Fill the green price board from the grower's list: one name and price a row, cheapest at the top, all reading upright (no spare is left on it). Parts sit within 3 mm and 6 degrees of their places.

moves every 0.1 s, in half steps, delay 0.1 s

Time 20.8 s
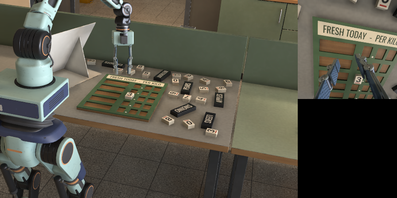C527 R479688703504598481597501524046e419570670

R473486602503450500500
R473486602503450500500
R472484604502450501500
R473482605502450501500
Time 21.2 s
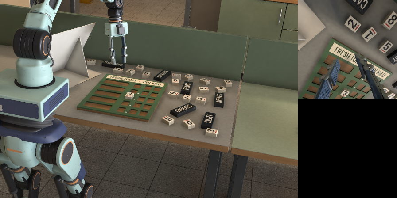C527 R473685725511598484581501559046e416575674

R473482602503450500500
R470482600503450500500
R459486594503452500500
R442490587503450500500
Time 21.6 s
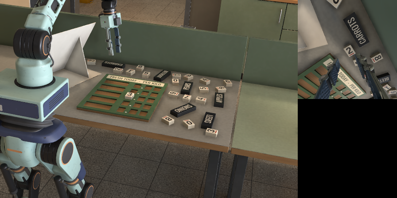C527 R466681748515598490553501585046e416584680

R423500572502450501500
R411508558502452501500
R408520548502454501500
R410532542502456501500
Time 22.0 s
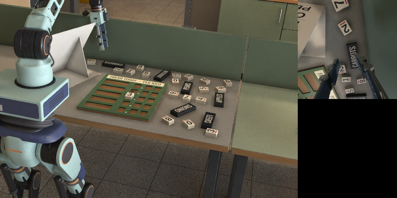C527 R449681763517598496518500598046e411591684

R423548535502464501500
R443560525500478500500
R466558515500490500500
R485546506
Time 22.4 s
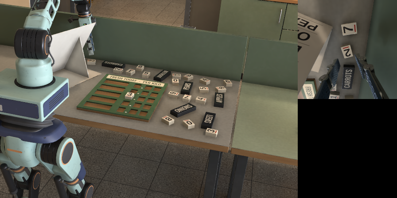C527 R434692769518598500495501600046e405597687

R497528500
R500512500
hold
hold
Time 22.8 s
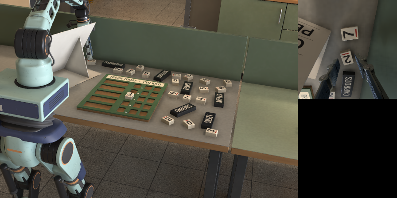C527 R433698770517598500495501600046e404600688

hold
hold
R506510499
R510522497
R507528498
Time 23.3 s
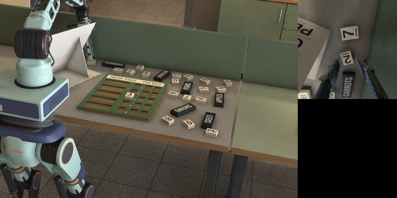C527 R433699770517598500495500600046e404601688

R503524500
R502516501503500500500
R500510500
R498504499500500500500
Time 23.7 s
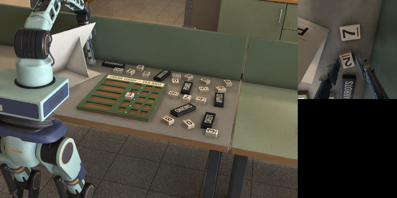C527 R434704769517598501495500600046e405603689

hold
hold
R500500500500500500460
R500500500500500500460
R500500500500500500460
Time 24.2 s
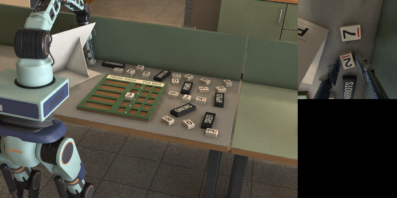C527 R434704769517598501495500600046e405603689

R500500500500500500462
hold
hold
R500496500
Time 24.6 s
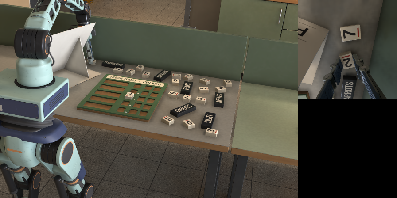C527 R434704769517598501495500600031e405603689

R500482500
R503464500
R504440498
R508424496500498500500
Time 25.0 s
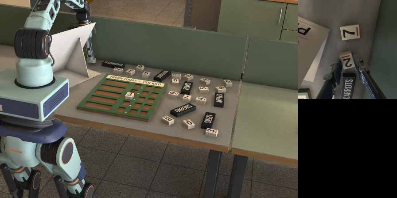C527 R434700769517598501495500600031e405601688

R518410493500496500500
R529404485500494500500
R544408475500490500500
R557422465499488502500
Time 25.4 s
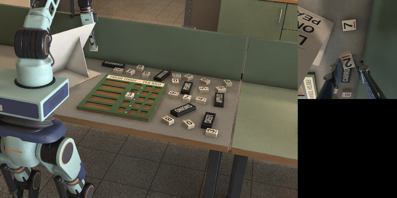C527 R438681768517598503492499600031e406589683

R569440455499484502500
R573456443500482503500
R572474432502482501500
R568488424500480500500
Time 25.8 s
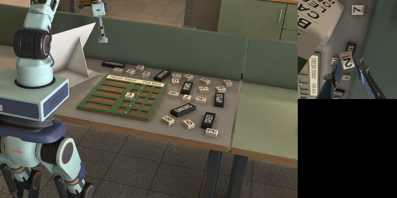C527 R452667758515599505480498598031e413575675

R560502415500480500500
R552510409502480501500
R541516406500478503500
R532520404499478502500
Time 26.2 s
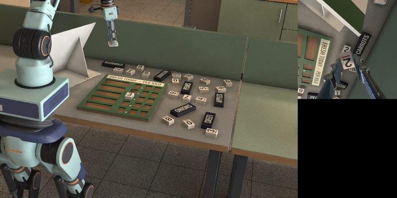C527 R464667742514599508467497594031e419562662

R528524401499478502500
R524526398500476503500
R522526401500476503500
R518528400498476503500
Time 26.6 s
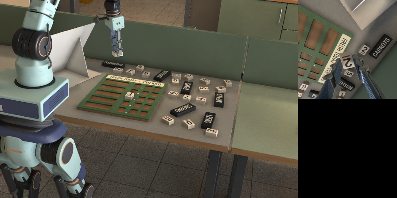C527 R472672717510599512449495586031e424554649

R519528399498474503500
R518526400500474503500
R519524399500474503500
R522524399499474502500
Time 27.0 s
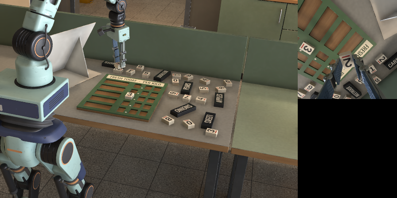C527 R476678698506599513435494576031e430549638

R524522398498472503500
R524520398499472504500
R526518399499472504500
R529518399498470503500
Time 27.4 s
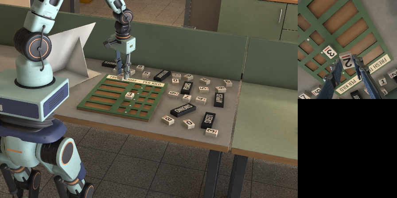C527 R481683673501599515420492559031e436548627

R529518399498468503500
R530518400498470503500
R532518401499472502500
R532520404499474502500
